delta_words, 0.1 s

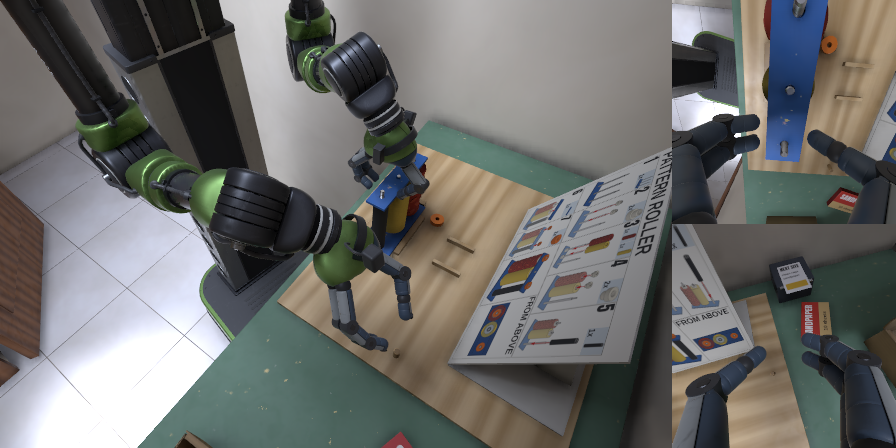R 53 477 211, 48 71 -52, -74 0 -68, 38, tips 0 -28 145, 12 27 146, -12 27 147. L 75 521 492, 1 100 2, 81 1 -59, 46, tips 0 32 129, 12 -31 131, -12 -31 131. Base. Camera 687, -3 78 62, 100 4 0

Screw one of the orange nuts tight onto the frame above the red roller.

R right 0 open 1i500500500m500500500 L left 1 up 31 near 1 ccw 1 tipleft 1 close 1t500500500i500500500m500500500 B500500500
